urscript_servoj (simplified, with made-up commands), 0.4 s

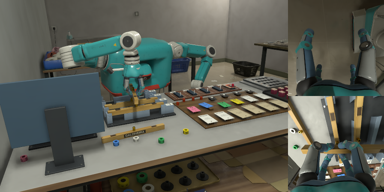R joints 95 61 -64 84 99 -103 -69, 534 -277 934, 0 0 -100, -42 91 0, 17, tips 0 -15 120, 16 0 121, 0 16 121, -16 0 121. L joints -6 84 -51 134 -147 55 8, 147 398 545, 0 0 -100, 55 -83 0, 126, tips 0 73 123, 73 0 123, 0 -73 123, -73 0 123. Torso joints 283. Base. Camera 1358 -677 1241, -83 45 -33, 49 87 -4
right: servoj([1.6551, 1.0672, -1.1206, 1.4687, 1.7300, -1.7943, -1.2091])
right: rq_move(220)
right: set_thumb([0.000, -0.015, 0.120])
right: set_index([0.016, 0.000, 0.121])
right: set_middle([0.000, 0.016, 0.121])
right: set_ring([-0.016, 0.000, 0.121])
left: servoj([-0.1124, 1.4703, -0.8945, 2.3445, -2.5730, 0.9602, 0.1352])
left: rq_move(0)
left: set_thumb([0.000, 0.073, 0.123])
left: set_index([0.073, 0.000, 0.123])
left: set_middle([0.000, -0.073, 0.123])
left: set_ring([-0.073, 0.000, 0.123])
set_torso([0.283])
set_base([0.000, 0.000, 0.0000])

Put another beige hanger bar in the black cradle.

right: servoj([1.6087, 1.1041, -1.0261, 1.7392, 1.7785, -1.8159, -1.8020])
right: rq_move(250)
right: set_thumb([0.000, 0.009, 0.103])
right: set_index([-0.019, 0.000, 0.090])
right: set_middle([0.000, -0.020, 0.089])
right: set_ring([0.020, 0.000, 0.089])
left: servoj([-0.1130, 1.4717, -0.8938, 2.3455, -2.5727, 0.9595, 0.1358])
set_base([0.000, 0.000, 0.0002])
